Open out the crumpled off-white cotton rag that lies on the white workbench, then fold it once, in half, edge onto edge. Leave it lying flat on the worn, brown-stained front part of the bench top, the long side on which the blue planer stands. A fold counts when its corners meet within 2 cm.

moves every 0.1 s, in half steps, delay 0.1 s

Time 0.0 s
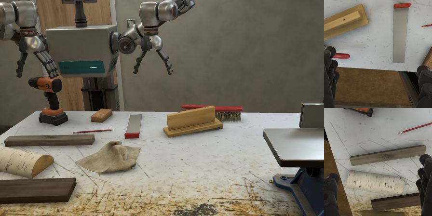C520 R373561534500600500599500487126t500425645i523574647m500574647r477574647e311517587 L489567553500600500401500513126t500576645i523426647m500426647r477426647e526501627

hold
B500502500
B500508500
B500517500
B500526500
B500534500
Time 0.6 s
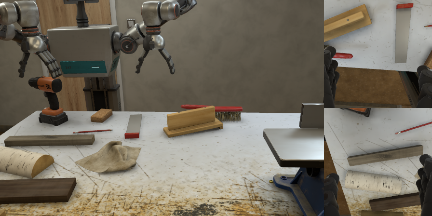C520 R379561533500600500599500487126t500425645i523574647m500574647r477574647e318517586 L494566552500600500401500513126t500576645i523426647m500426647r477426647e532501626

B500540500
B500547500
B500553500
B500558500
B500561500
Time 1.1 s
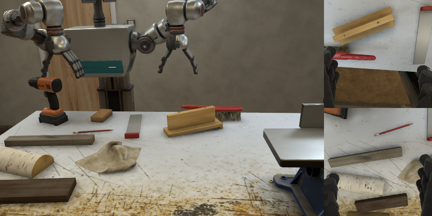C520 R403561530500600500599500487126t500425645i523574647m500574647r477574647e338517583 L518567549500600500401500513126t500576645i523426647m500426647r477426647e553501623

B500565500
B500567500
B500569500
B500569500
B500568500
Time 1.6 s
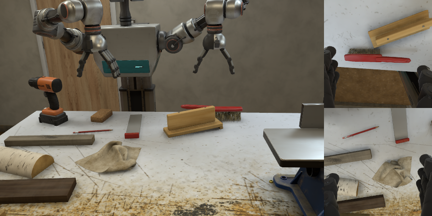C520 R444561524500600500599500487126t500425645i523574647m500574647r477574647e382517578 L559567544500600500401500513126t500576645i523426647m500426647r477426647e596501618

B500566500
B500563500
B500559500
B500554500
B500549500
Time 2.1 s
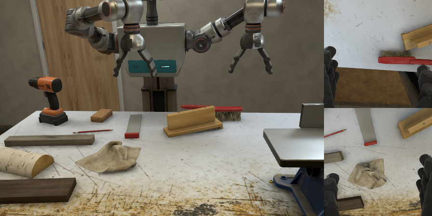C520 R476561520500600500599500487126t500425645i523574647m500574647r477574647e410517574 L591567540500600500401500513126t500576645i523426647m500426647r477426647e625501614

B500543500
B500536500
B500529500
B500521500
B500512500
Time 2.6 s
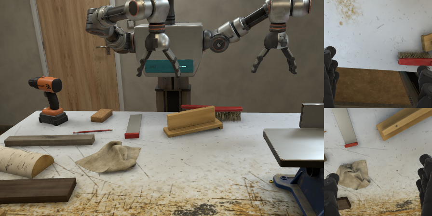C520 R496561518500600500599500487126t500425645i523574647m500574647r477574647e432517571 L612567537500600500401500513126t500576645i523426647m500426647r477426647e647501611

hold
hold
hold
hold
hold
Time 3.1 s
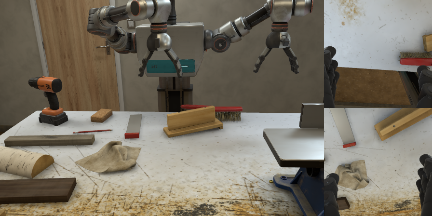C520 R497561518500600500599500487126t500425645i523574647m500574647r477574647e435517571 L612567537500600500401500513126t500576645i523426647m500426647r477426647e650501611

hold
hold
hold
hold
hold
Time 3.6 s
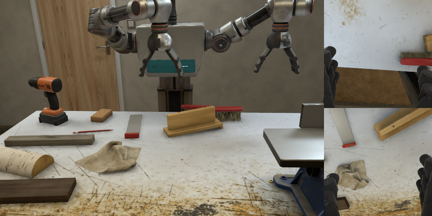C520 R497561518500600500599500487126t500425645i523574647m500574647r477574647e435517571 L613567537500600500401500513126t500576645i523426647m500426647r477426647e650501611

L506500500500498500500
L514500503499494502500
L519502506497492503500
L526502510497488503500
L532504513497486503500
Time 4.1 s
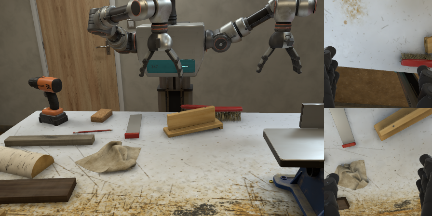C520 R498561517500600500599500487126t500425645i523574647m500574647r477574647e435517571 L616567537498600499400499508126t500576645i523426647m500426647r477426647e652503613

L536506512496484505500e520520530
L538510513498480506500
L536514517497478507500
L535520516496478509500
L533526515496478511500
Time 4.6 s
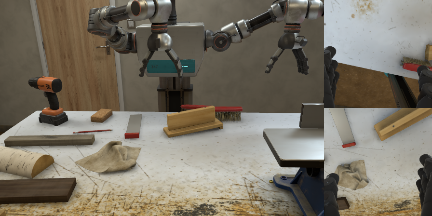C520 R497562517500600500599500487126t500425645i523574647m500574647r477574647e435517571 L626570541493600494401492489126t500576645i523426647m500426647r477426647e658510621

L527532513497478512500
L516538509499478513500e525562519
L505540504499480513500e523570512
L494544500498482514500e519574506
L479546494500484515500e515574495
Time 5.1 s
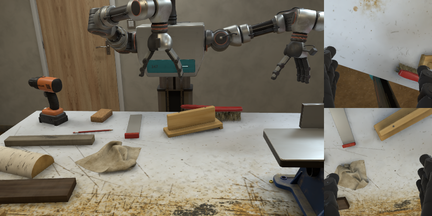C520 R498561517500600500599500487126t500425645i523574647m500574647r477574647e435517571 L630579544482598490407479470126t500576645i523426647m500426647r477426647e666527628

L467544487500488515500e510580480
L452540479501490513500e505578467
L440536472500492511500
Re500502500 L428532469501496509500e491562447
L416526466501498507500e486556434
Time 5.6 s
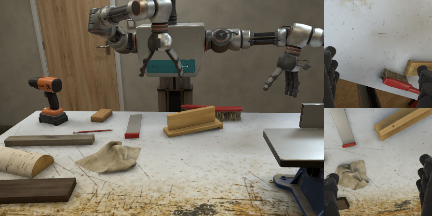C520 R498561517500600500599500487126t500425645i523574647m500574647r477574647e435517571 L617591538470595488414468460126t500576645i523426647m500426647r477426647e668548622

L408518465501500503500e477542424
L402514469503502499500e472526420
L400510471501502496500e463514414
L403504474499502491500e459504415
L406498477498502488500e456490417
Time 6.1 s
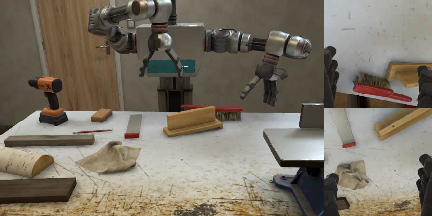C520 R498561517500600500599500487126t500425645i523574647m500574647r477574647e435518570 L591595530471595490413469461126t500576645i523426647m500426647r477426647e661558601

L413492480495500485500e452472420
Re500502500 L422490484492500482500e451462429
Re500502500 L432486486490500481500e451456435
L441482487489498480500e450448443
L453480488487498480500e452444453
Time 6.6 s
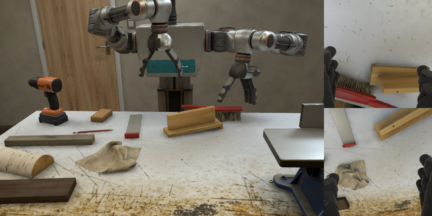C520 R498561517500600500599500487126t500425645i523574647m500574647r477574647e435518570 L570593524487598484409482462126t500576645i523426647m500426647r477426647e648551580

L464478488487498480500e454448460
L470478488486496481500e457448468
L477480488485496483500e460448475
L484482491487496484500e464452481
L488482493488496487500e472456489
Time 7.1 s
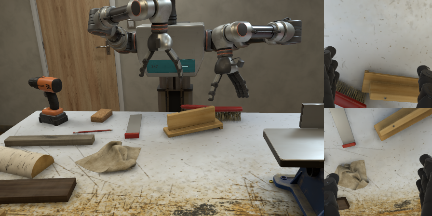C520 R498562517500600500599500487126t500425645i523574647m500574647r477574647e435518570 L561587521506596471408494461126t500576645i523426647m500426647r477426647e636536570

L492484493489496489500e477462493
L496488494493498491500e483472495
L498490495496498494500e489484496
Le494492498
L500500500498500499500
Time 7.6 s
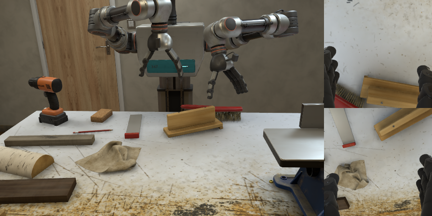C520 R498561518500600500599500487126t500425645i523574647m500574647r477574647e435518570 L560584519515592464409498458126t500576645i523426647m500426647r477426647e630527567

hold
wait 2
Li500498499r500498499
Li500490495r500490495
Li500486493r500486493
Li500480489r500480489
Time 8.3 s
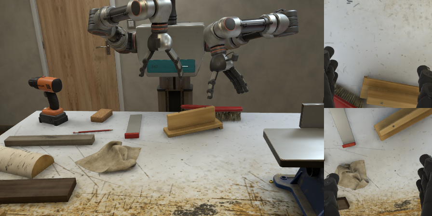C520 R498561517500600500599500487126t500425645i523574647m500574647r477574647e435518570 L560584519515592464409498458126t500576645i523421644m500426647r477421644e630526567

Li500485491r500485491
Li500487491r500487491
Li500491492r500491492
hold
hold
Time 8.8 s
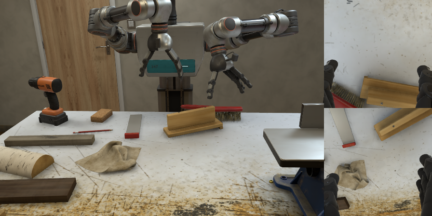C520 R498561517500600500599500487126t500425645i523574647m500574647r477574647e435518570 L560584519515592464409498458126t500576645i523400631m500426647r477400631e630526567

Ri500503499r500503499
Ri500511495r500511495 Li500499500r500499500
Ri500517491r500517491 Li500500501r500500501
Ri500521487r500521487 Li500500501r500500501
Ri500517489r500517489
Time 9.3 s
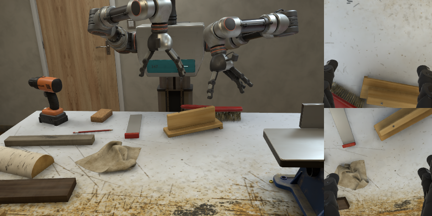C520 R498561517500600500599500487126t500425645i523586641m500574647r477586641e435518570 L560584519515592464409498458126t500576645i523397629m500426647r477397629e630526567

Ri500512492r500512492
Ri500508494r500508494 Li500499499r500499499
hold
Rt500501500 Lm500501500
R498502499500496500500t500506500m500494500 L498500499t500494500i500499499m500506500r500499499
R494502500497492501500t500512500m500489500 L494500498t500488500m500512500
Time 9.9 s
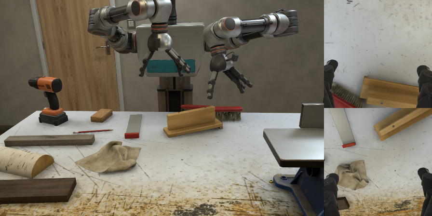C520 R498561517500600500599500487126t500425645i523602629m500574647r477602629e435518570 L560584519515592464409498458126t500576645i523399630m500426647r477399630e630526567

R484508498495480502500t500511500m500489500 L482502497m500512500
R471514497493462501500t500510499m500490499 L465504495t500490499m500511499
R461520495492450503500t500508499m500489499 L454504490t500492500m500511500
R455522495490442504500t500506500m500489500 L448504490499500497500t500493500m500511500
R455522495487440506500t500506500m500488500 L447506492t500494500m500512500
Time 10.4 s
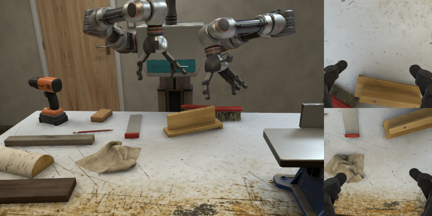C520 R492564517499600495599502514101t500439645i523603629m500558647r477603629e428519571 L553584518515592464409498458101t500561645i523399631m500443646r477399631e624526563

R455522495487440506500t500506500m500487500 L449506493t500494499m500512500
R455522495490438504500t500508500m500488500 L450506491t500493499m500512500
R455522495490438504500t500508500m500488500 L448506490t500492500m500512500
R455522495487438506500t500509500m500488500 L448506490499500497500t500491500m500512500
R453524494487440506500t500509500m500488500 L448506490t500490500m500512500
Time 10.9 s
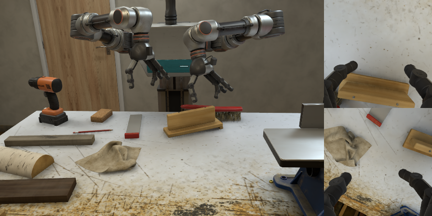C520 R478571515501598482570512571072t500448645i523603629m500538647r477603629e410524576 L537586515516592464409500458072t500552645i523399631m500462647r477399631e606526555

R453524494489440506500t500509500m500495500 L447508492t500490500m500505500
R455522495489440511500t500509500m500495500 L447508492t500491500m500505500e450500486
R457522495488440514500t500509500 L450510491t500491500e449498488
R457522495488442519500t500511500 L450512491t500489500
R457522495487444521500t500511500 L450514491t500499500m500503500
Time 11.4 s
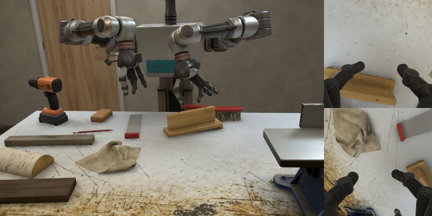C520 R467577513505596473524525594053t500459645i523603629m500529647r477603629e399529580 L524588513517591463409501458052t500540645i523399631m500471647r477399631e595526552

R457522494487444523500t500508499i500499501m500486497r500499501e468506521 L450516491t500491498i500500499m500515496r500500499
R455522493487442523500t500502500i500500499m500499500r500500499e464508524 L450516491499500502500t500497500i500498498m500500499r500498498
R457522495485442520500t500505499m500496499e461512527 L452514491t500495500m500497500
R457524495485442520500t500502500m500506501 L449514492t500497501
R455522495487444523500i500504496r500504496 L449514492t500497500m500496501
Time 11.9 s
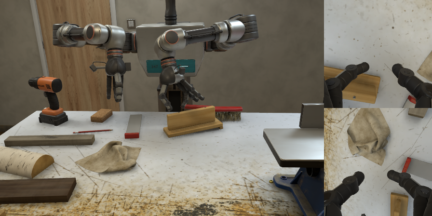C520 R454583511504593463466536587037t500468645i523600631m500524646r477600631e389531586 L511593510517591463409500458039t500532645i523401632m500476645r477401632e581529549

R455522495487444523500i500504496r500504496 L450514491i500496496r500496496
R455522495487442523500i500504496r500504496 L450516491
R450518495487444523500i500504496r500504496 L444518490
R444512495485446526500i500504496r500504496 L438522488499500502500
R438506492484446528500i500504496r500504496 L432526488
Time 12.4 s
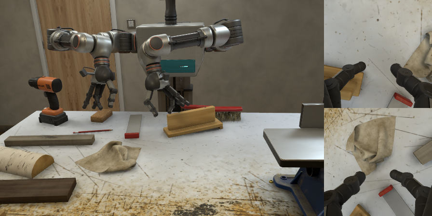C520 R440589509507588453416531545039t500470645i523599632m500527646r477599632e377538597 L494598507517592464409500458040t500530645i523400631m500472646r477400631e562534549

R435504491485448531500 L425532487
R433502490486450529500 L422534486499500502500
R430502491487454527500e472508538 L422538486
R432500492488464523500i500504496r500504496e474506537 L424542487499502502500
R437500492493474519500e478508532 L425544487
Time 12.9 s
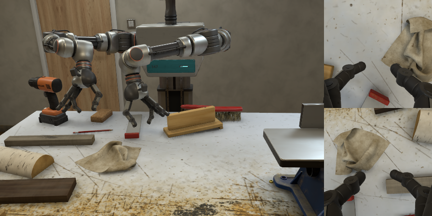C520 R422590507508583445400508498039t500470645i523599633m500527646r477599633e368540607 L473607503516592464409500458040t500530645i523400631m500472646r477400631e538544555

R451502493496484511500e488504519 L444536490
R472500495498492506500i500504496r500504496e493502512 L468522494
R488498497 L487510495
hold
Ri500504496r500504496
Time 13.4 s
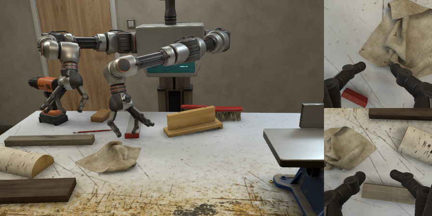C520 R412590506508582443401500487039t500470645i523598633m500527646r477598633e366541611 L462614501516592464409499458040t500530645i523400631m500472646r477400631e526550562

hold
hold
Rr500504496
Ri500504496 L503500499502500501500t500497500i500498498m500503500r500498498
L506504496504498501500t500496499m500506499
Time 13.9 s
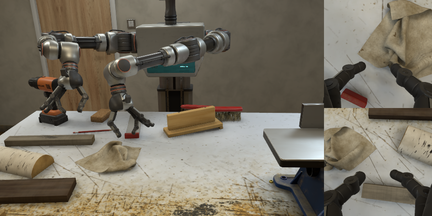C520 R412590506507582443401500487039t500470645i523598633m500527646r477598633e366541611 L462614501515592464409499459040t500530645i523400631m500472646r477400631e526549561

L509512493507494503500t500485496i500501500m500522493r500501500
Rr500506494 L521524485514490508500t500498500i500497497m500503500r500497497
Ri500504496 L530536480518486509500t500488497i500498498m500516495r500498498
Rr500504496 L525542482514488508500t500504502i500495495m500490504r500495495
Rr500504496 L514538491509494506500
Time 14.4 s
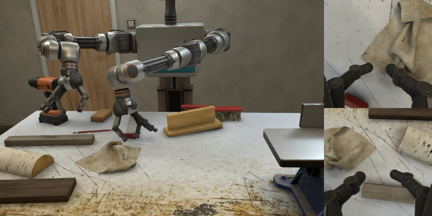C520 R412590506507582443401500487039t500470645i523598633m500527646r477599633e367541611 L467619498513596474412499452020t500522643i523402634m500484644r477402634e527554561

L505524498
Ri500504496r500504496 L500512500m500495501
L499504502500500500500
L500500500
L501500498
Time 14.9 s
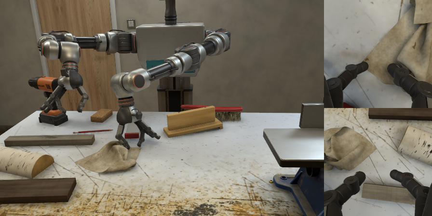C520 R412590506507582443401500487039t500470645i523597634m500527646r477598633e366541611 L469625497511597478414499449031t500525645i523402633m500476647r477402633e526558562

Rr500504496
Ri500504496
L500504500
L500510500
Rr500504496 L500512500
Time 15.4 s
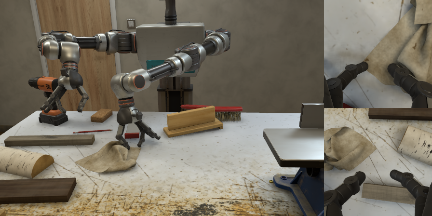C520 R412590506507582443401500487039t500470645i523597634m500527646r477598633e366541611 L469626497511597478414499449031t500525645i523402633m500476647r477402633e526558562

Ri500504497 L500512500
L500512500
L500500500
Ri500504496r500504496 Lt500501500
hold
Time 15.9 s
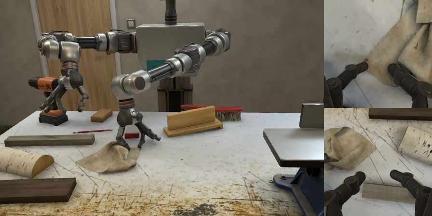C520 R412590506507582443401500487039t500470645i523599632m500527646r477598633e366541611 L469627497511597478414498449031t500525645i523402633m500476647r477402633e526559562

Ri500504497
hold
hold
Rr500504496 L500506500
L500510500
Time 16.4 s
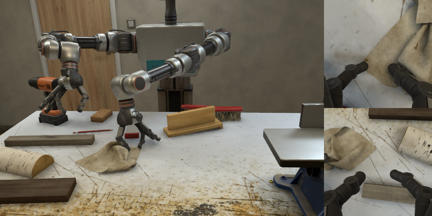C520 R412590506507582443401500487039t500470645i523603629m500527646r477597634e366541611 L469627497511597478414499449032t500525645i523402633m500476646r477402633e526559562

hold
hold
Rr500504497
hold
Lm500499501
Rr500504496 L498510499
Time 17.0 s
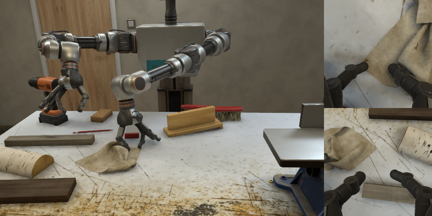C520 R412590506507582443401500487039t500470645i523603629m500527646r477599633e367541610 L469627497511597478414498449032t500526645i523402633m500476646r477402633e526559562

L498510499503500499500
Rr500504497
Lt500500501
L500510500
Rr500501499
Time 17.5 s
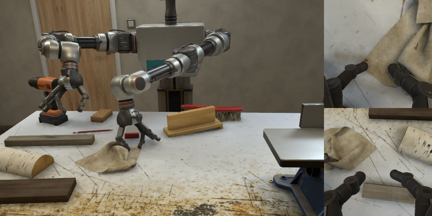C520 R412590506507582443401500487039t500470645i523603629m500527646r477602629e366541611 L469627497511597479414499449032t500525645i523402633m500476646r477402633e524559563

Lt500501501
L500510500501500498500
hold
hold
Lt500497500m500503500
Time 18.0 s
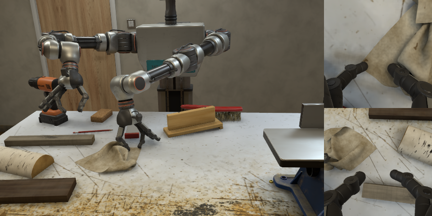C520 R412590506507582443401500487039t500470645i523603629m500527646r477602629e366541611 L469627497512597479414499449032t500525645i523402633m500476647r477402633e524559564

Lt500495500m500505500
hold
Lt500495500m500505500
Lt500495500m500505500
Lm500505500
Lt500496500m500505500
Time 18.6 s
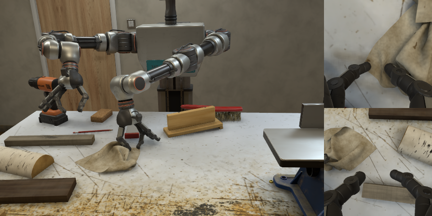C520 R412590506507582443401500487039t500470645i523603629m500527646r477602629e366541611 L468627497512597479414499449020t500519645i523402633m500482647r477402633e524559564

Lt500496500m500505500
Lm500505500
Lt500497501m500505500
Lt500497501m500504500
Lt500497501m500504500
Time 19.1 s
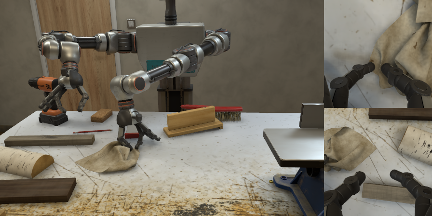C520 R412590506507582443401500487039t500470645i523603629m500527646r477602629e366541611 L468627497512597479414499449008t500514644i523402633m500488646r477402633e523559564

Lt500496500m500504500
Lm500504500
Lt500497501m500505500
Lt500497501
Lt500502501m500505500
Lt500501500m500502499
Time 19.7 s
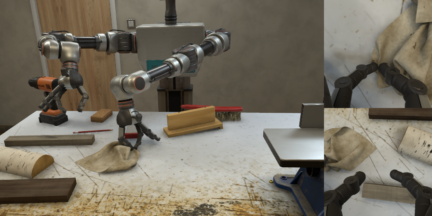C520 R412590506507582443401500487039t500470645i523603629m500527646r477602629e366541611 L468627497512597479414499449000t500510645i523402633m500492647r477402633e523559564

Lt500495498i500496497m500509496r500496497
Lt500490496i500499499m500516492r500499499
Lt500486494i500503502m500521489r500503502
Li500507505r500507505
Li500506505r500506505
Li500507505r500507505
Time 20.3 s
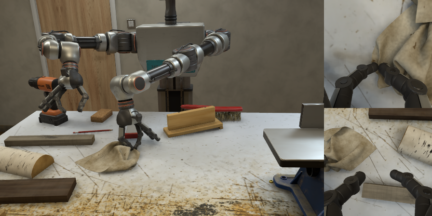C520 R412590506507582443401500487039t500470645i523603629m500527646r477602629e366541611 L468627497512597479414499449000t500510644i523404635m500493647r477404635e523559564

Li500507504r500507504
Li500505504r500505504
L503506499i500506503r500506503
L503500499i500506504r500506504
L503486499i500504502r500504502
